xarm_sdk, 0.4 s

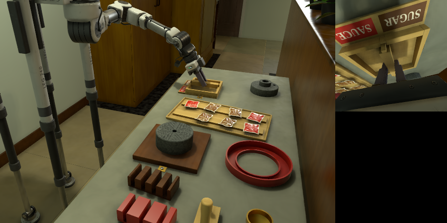R 661 286 37, 52 6 -85, -2 100 6, 19. Base. Camera 908 -909 522, -30 83 -47, 94 34 2
arm.set_servo_cartesian([660.6, 285.9, 37.3, 176.1, 31.4, 179.0])
arm.set_gripper_position(145)
base.move(0.0, 0.0, 0.0)

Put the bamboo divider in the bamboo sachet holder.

arm.set_servo_cartesian([659.6, 287.7, 25.2, 179.5, 31.6, 180.8])
arm.set_gripper_position(0)
base.move(-0.1, -0.1, 0.0)
